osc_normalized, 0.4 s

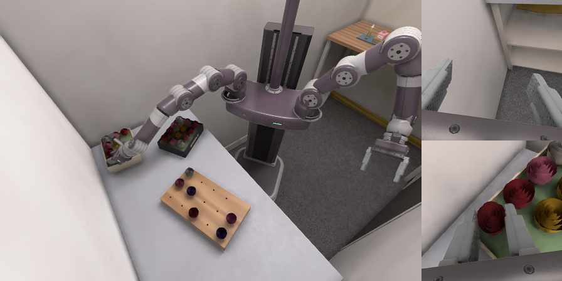R 587 -624 83, 17 -80 -58, -98 -22 0, 33. L 304 483 176, 75 -8 -65, -40 -85 -35, 94. Base. Camera 929 93 904, -57 -29 -77, -39 92 -5

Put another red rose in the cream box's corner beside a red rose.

[-0.002, -0.001, -0.039, 0.000, 0.000, 0.000, 0.33, -0.002, 0.002, 0.000, 0.000, 0.000, 0.000, -1.00, 0.000, 0.000, 0.000]
